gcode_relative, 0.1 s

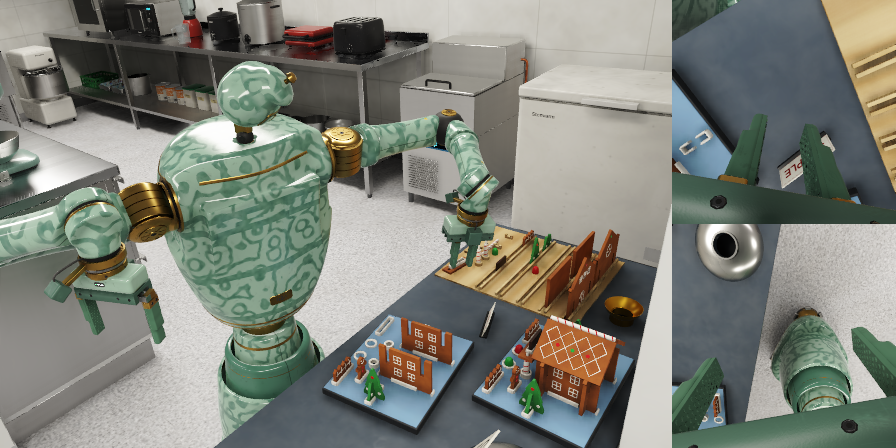R 360 -361 322, 0 0 -100, -76 -65 0, 110. L 347 400 140, -15 -7 -99, 40 91 -13, 30. Base. Camera 1183 -416 871, -77 44 -47, 53 84 -9

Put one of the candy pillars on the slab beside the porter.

T2 G91 G1 X-6.0 Y11.9 Z-1.6 A-0.6 B-1.3 C-3.8 S29.7
